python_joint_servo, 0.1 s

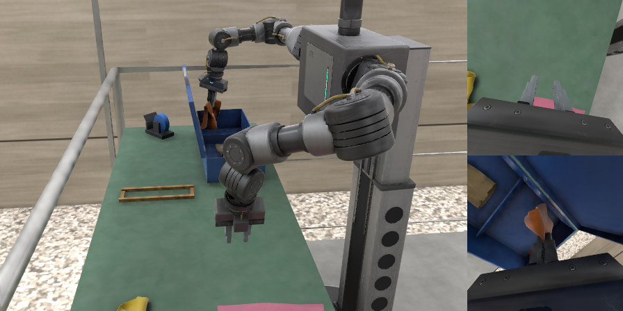R joints 112 92 -119 98 -76 -8 40, 361 -658 147, 14 -9 -99, 82 -55 17, 3. L joints 106 61 -125 115 -52 12 48, 436 343 143, -2 -34 -94, -100 7 0, 30. Torso joints 779. Base. Camera 615 1271 786, -16 -90 -41, -98 18 0
right.servo_j([1.956, 1.603, -2.071, 1.719, -1.327, -0.135, 0.703])
right.gripper.move(0.003)
left.servo_j([1.848, 1.067, -2.190, 2.001, -0.916, 0.205, 0.837])
left.gripper.move(0.030)
torso.move(0.779)
base.move(0.000, 0.000, 0.000)

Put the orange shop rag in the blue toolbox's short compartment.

right.servo_j([1.944, 1.588, -2.062, 1.702, -1.359, -0.141, 0.841])
right.gripper.move(0.002)
